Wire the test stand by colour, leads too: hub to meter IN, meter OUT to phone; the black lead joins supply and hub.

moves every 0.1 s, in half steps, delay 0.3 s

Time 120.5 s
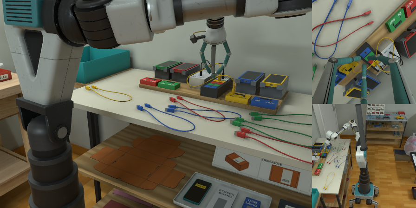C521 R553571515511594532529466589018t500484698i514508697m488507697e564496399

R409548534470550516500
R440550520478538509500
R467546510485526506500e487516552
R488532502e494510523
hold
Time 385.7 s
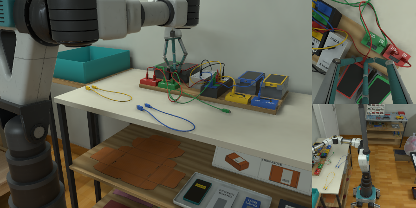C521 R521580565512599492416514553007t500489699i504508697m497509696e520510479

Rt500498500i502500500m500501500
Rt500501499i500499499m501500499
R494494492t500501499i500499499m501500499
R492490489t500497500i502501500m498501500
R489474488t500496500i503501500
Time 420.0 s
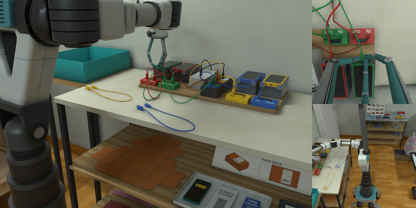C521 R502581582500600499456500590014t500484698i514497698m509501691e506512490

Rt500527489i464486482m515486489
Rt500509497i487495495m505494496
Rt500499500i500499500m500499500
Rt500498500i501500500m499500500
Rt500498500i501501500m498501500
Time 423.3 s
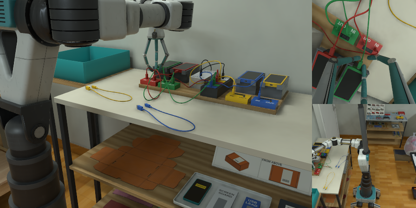C521 R498581575500600500416500554026t500481699i517509700m483510700e515512483

R491500505
R497500506
R500496504m497502501
R500494504m496503501
R500492504m494503501
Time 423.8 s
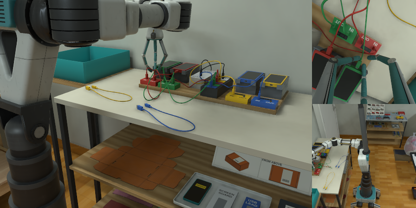C521 R496582576500600500416500554024t500480699i517509700m486508699e513513485

R500492504t500501500
Rm493503501
Rt500502500
Rm493502502
Rt500503500
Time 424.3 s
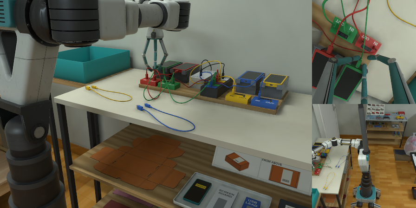C521 R496581576500600500416500554025t500479700i517509700m486510699e513513485

R499496503t500503499m492502502
Rt500504499
hold
Rt500503499m492501502
hold
Rm491501502
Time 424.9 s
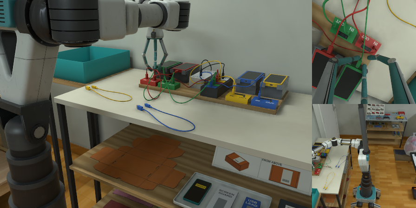C521 R496581576500600500416500554025t500480700i517509700m485510699e512513485

hold
hold
R500498504502494499500
R500498504502488499500m491501502
R499498503502482499500
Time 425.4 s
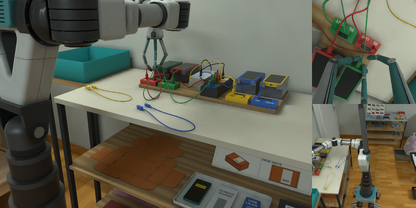C521 R496581576500600500416500554025t500481699i517509700m484510699e512513485

R499498503500482500500t500501499m491502502
R498498501500480500500
R496498502500482500500m490504503
hold
R496498502500494500500m491505502
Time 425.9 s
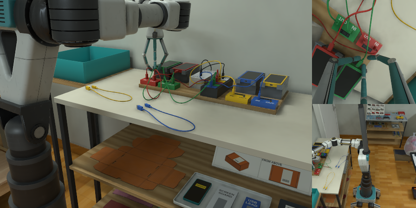C521 R497581576500600501412500547024t500482699i517509700m484508699e513513485

Rt500500501
Rm492505502
hold
hold
R495502494500504500500i497499500m499500501
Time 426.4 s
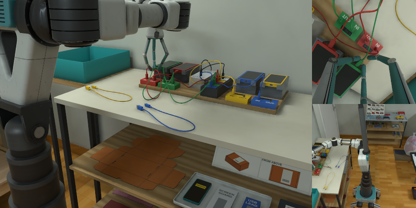C521 R496581577500600501408500539026t500481699i517509700m483509700e513513485

R494504489499508498500i495498500m504497500
R496504488499514498500m506497500
R499500494500520500500t500505499i496498499m506497498
R501498497500522500500t500512497i489494496m512494495
R502498499500524500500t500518494i481489491m519489491e498496501
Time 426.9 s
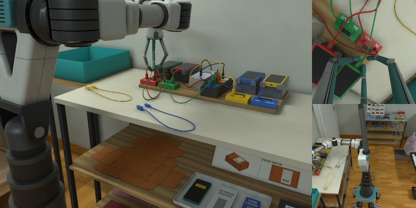C521 R496582576500600500410500543021t500481700i512507700m486508700e514513484

R502498499500524500500t500518493i480488490m521488490
R503496501500524500500t500507498i492496497m509494497
Rt500498502i502502502m499500501
R500498500500508500500
Rt500500501i500501501
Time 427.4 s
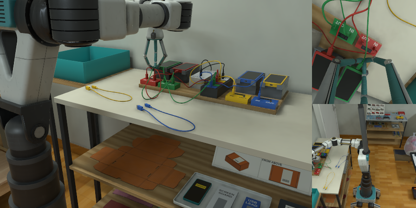C521 R497582575500600500418500557000t500493696i503501696m496504696e514513484

R499498498m500499500
hold
Rm500499501
Ri500501501m499499501
Rt500500501i501501501
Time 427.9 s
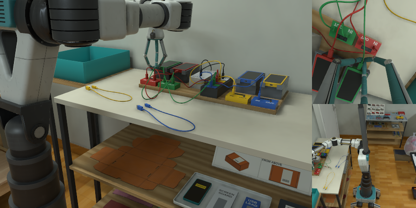C521 R497582575500600500421500561003t500491699i506503698m494505698e514513484

hold
hold
Rt500501499
hold
Rt500499500i502501501m497501501
Rt500494501i507504501m493503501
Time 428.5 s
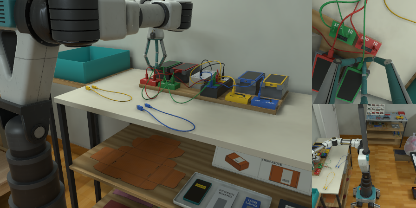C521 R497582575500600500421500561004t500490700i506503699m494504699e514513484

Rt500491501i510506501m490505501
Rt500492500i508505500
hold
hold
hold
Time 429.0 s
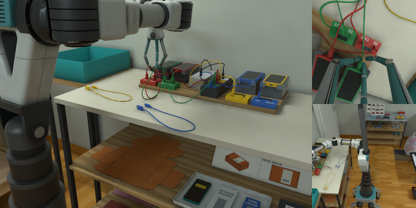C521 R497582575500600500421500561021t500483700i514508700m486508700e514513484

hold
Rm499501500
hold
hold
R497496499m498501500
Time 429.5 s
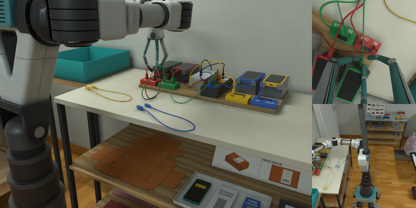C521 R497582575500600500421500561026t500480700i517510700m484509700e514513484

R496478497500494500500
R495462496499486498500t500503500i498499500m502499500
R495456494501474497500t500505498i494496498m506497498
R495462494503460496500t500519493i476486490m524486490
R497476495508442494500t500501500i499499500m501500500
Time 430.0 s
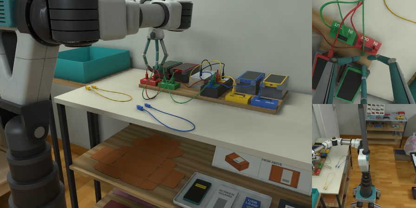C521 R497581575500600500420500561027t500480700i517510700m483510699e514512484

R499486494511428490500t500511497i487493495m513493495e524492481
R499492494512418485500t500493503i508506504m492505504
R497492495511414483500
R497494495509412479500t500493503
R497496495509412477500t500498501m497502501
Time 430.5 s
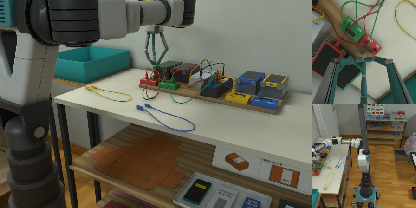C521 R497574575504600506403502524000t500493696i505502696m495503696e518509481

R499496494508412476500e525494475
R496494493507412474500
R499494494506414472500
R497496495505418470500
R496502493513434464500
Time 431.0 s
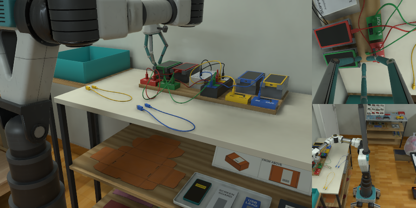C521 R498573574512598518410519460018t500485699i513508699m487507699e524508475

R494508492523454463500
R494514488537476463500
R492518489545490465500
R490518489544496472500
R489516492538498478500
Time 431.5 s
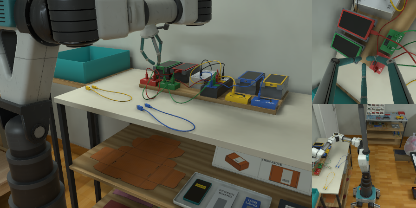C521 R499573574524590536449544426018t500485699i513508699m487507699e530509469

R491508496525498487500
hold
R497498499
hold
hold
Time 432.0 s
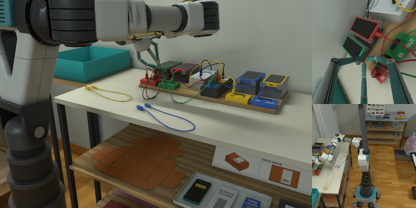C521 R498576574537572558461569439018t500485699i513508699m487507699e532515465

hold
hold
R497496499499512512500t500498500i502501500m498501500e499496503
R497494499499526528500
R498492501497542542500
R498492501495552550500i501500500
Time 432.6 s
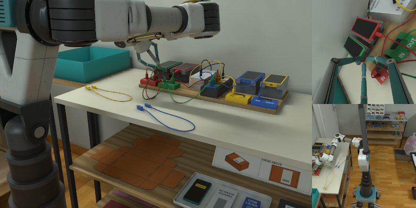C521 R498576574538572559460570441019t500484699i513508699m486508699e533516464

R498492501494558553500
R496492500493560551500
R496492500491562548500
R496492500488564547500
R498492501486568543500
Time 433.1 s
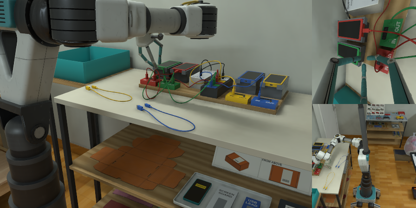C521 R498576573529585544419546463022t500483699i515509699m485508699e531517467

R498492501485568540500
R498494501485564532500e474496527
R496494500485556528500
R497494499489546522500
R497496499490536516500
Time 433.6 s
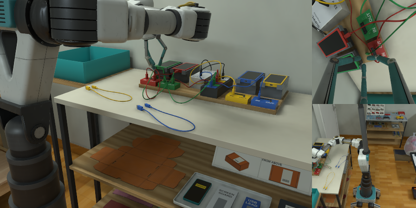C521 R497575572517595526401517503022t500483699i515509699m485508699e527519472

hold
hold
R497496499
hold
hold
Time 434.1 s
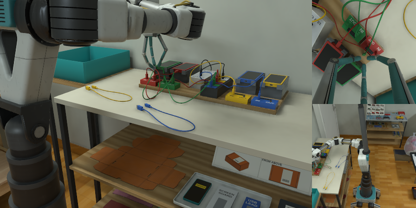C521 R497575572509598515405505530022t500483699i515509699m485508699e523518476

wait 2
R499498489494514505500t500502499i497498499m502499499
R500498482488528511500t500506498i492495497m508496497
R500498475483538516500t500501500i498499500m501499500
R500500475482538514500t500503499i496498499m505497499
R500510478485532510500t500498501i502501501m498501501
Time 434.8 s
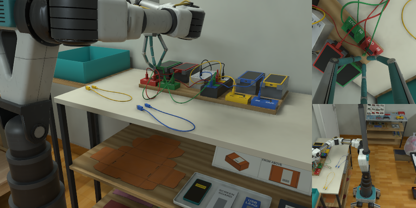C521 R497575571508599513406504534019t500484699i513508699m486508699e522518476

R498522483489524508500i503502501m498502501
R499532489
R497534495496506502500m498501501
R498524496
hold
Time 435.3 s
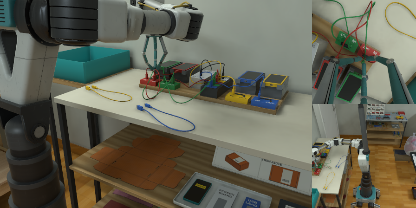C521 R497579565500600500417500556017t500485699i513507699m487508699e521520477

hold
hold
Rt500504500i496498500m504498500
hold
Rt500504500i496498500m504498500
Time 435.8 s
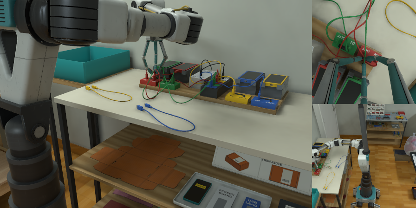C521 R497582565500600500418500557018t500485699i513508699m487508699e521522477

Rt500504500i496498500m504498500
Rt500504500i496498500m504498500
Rt500504500i496497500m504497500
Rt500504501i496497500m505497500
Rt500505500i495497499m505497499
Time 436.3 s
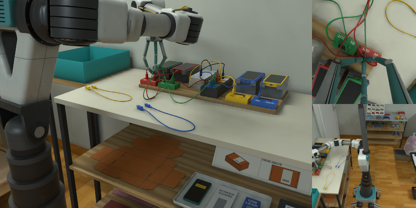C521 R497582565500600500418500557006t500491699i508505699m492505700e521522477

Rt500506500i494497499m507497499
Rt500507499i493496499m507496499
Rt500502499i497498499
Rt500506498i494495497m507496497
Rt500511495i488492494m512493494
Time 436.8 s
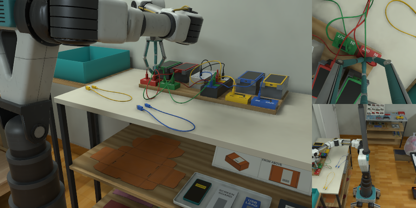C521 R497582565500600500418500557002t500494701i507505701m494504702e521522477

Rt500516494i483490492m517490492
Rt500516494i482489492m519489491
hold
hold
hold
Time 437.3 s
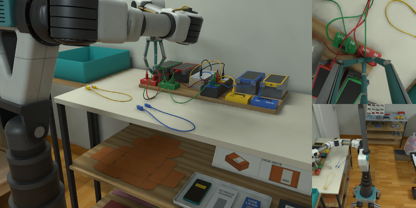C521 R497582565500600500418500557001t500495700i507505701m494504701e521522477

R499482507
R500462513
R496442513
R492430506e492460511
R489428501e495460507
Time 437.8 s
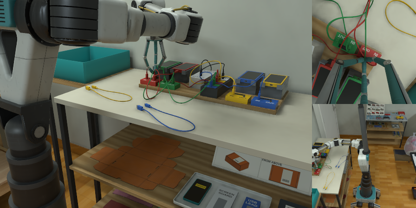C521 R497580566500600500418500557001t500495700i507505701m494504701e520521478

R487434498e497452504
R489456497
hold
hold
hold
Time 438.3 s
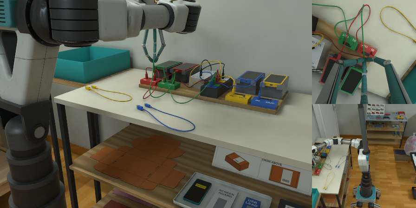C521 R495566567500600500418500557001t500495700i506505701m495504701e519511480

hold
hold
hold
hold
hold
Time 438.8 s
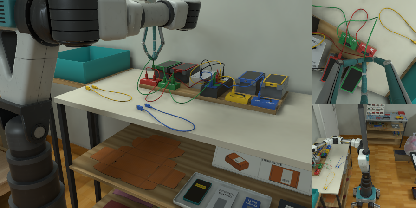C521 R495566567500600500418500557001t500495700i506505701m495504701e519511480

hold
hold
hold
hold
hold
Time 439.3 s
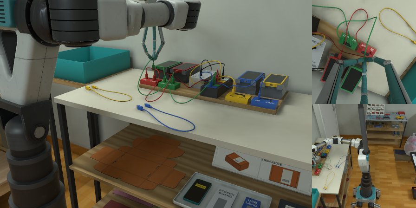C521 R495566567500600500418500557001t500495700i506505701m495504701e519511480

hold
R472480490503498501500e504486498
R447468480503494501500e504466495
R419474470503486501500e503468496
R404494462500480500500
R401520462498478501500
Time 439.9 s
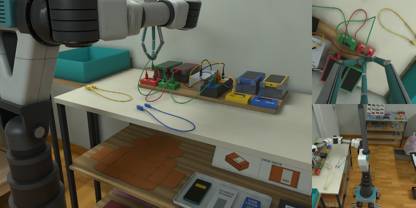C521 R491563566500600501417499556001t500495700i506505701m495504701e520509479

R412536465498478501500
R437552474498484501500
R460562485500490500500
R478570493
R488574495
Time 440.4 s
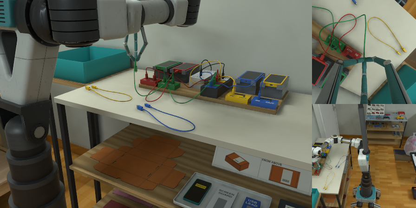C521 R473568559500600500410500543001t500495700i506505701m495504701e519510480

R494568492
R494558488
R494544480e509522491
R494536476e513516486
R492532472
